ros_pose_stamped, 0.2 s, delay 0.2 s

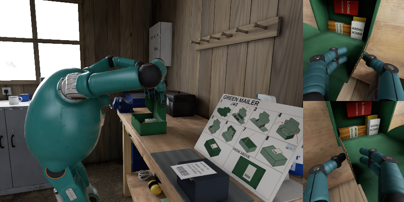R 478 -70 187, 21 34 -91, 1 94 35, 30, tips 0 -25 144, 12 21 145, -12 22 145. L 476 138 187, 23 -34 -91, -4 93 -36, 31, tips 0 26 144, 12 -23 145, -12 -22 145. Base. Camera 92 -1129 375, 29 94 -16, 96 -29 1
right_pose: {position: {x: 0.4781, y: -0.0700, z: 0.1875}, orientation: {x: 0.025, y: 0.978, z: 0.177, w: 0.105}}
right_gripper: {position: 0.0296}
right_thumb: {thumb_x: 0.0000, thumb_y: -0.0252, thumb_z: 0.1443}
right_index: {index_x: 0.0115, index_y: 0.0215, index_z: 0.1452}
right_middle: {middle_x: -0.0115, middle_y: 0.0216, middle_z: 0.1450}
left_pose: {position: {x: 0.4762, y: 0.1380, z: 0.1866}, orientation: {x: -0.040, y: 0.977, z: -0.177, w: 0.109}}
left_gripper: {position: 0.0309}
left_thumb: {thumb_x: 0.0000, thumb_y: 0.0258, thumb_z: 0.1444}
left_index: {index_x: 0.0115, index_y: -0.0225, index_z: 0.1453}
left_middle: {middle_x: -0.0115, middle_y: -0.0220, middle_z: 0.1452}
base: {forward: 0.0000, left: 0.0000, turn_left: 0.000}

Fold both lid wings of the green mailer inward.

right_pose: {position: {x: 0.4678, y: -0.0547, z: 0.1902}, orientation: {x: 0.018, y: 0.920, z: 0.365, w: 0.143}}
right_gripper: {position: 0.0413}
right_thumb: {thumb_x: 0.0000, thumb_y: -0.0302, thumb_z: 0.1463}
right_index: {index_x: 0.0115, index_y: 0.0280, index_z: 0.1473}
right_middle: {middle_x: -0.0115, middle_y: 0.0278, middle_z: 0.1471}
left_pose: {position: {x: 0.4674, y: 0.1229, z: 0.1897}, orientation: {x: -0.035, y: 0.919, z: -0.363, w: 0.147}}
left_gripper: {position: 0.0404}
left_thumb: {thumb_x: 0.0000, thumb_y: 0.0298, thumb_z: 0.1454}
left_index: {index_x: 0.0115, index_y: -0.0278, index_z: 0.1464}
left_middle: {middle_x: -0.0115, middle_y: -0.0276, middle_z: 0.1464}
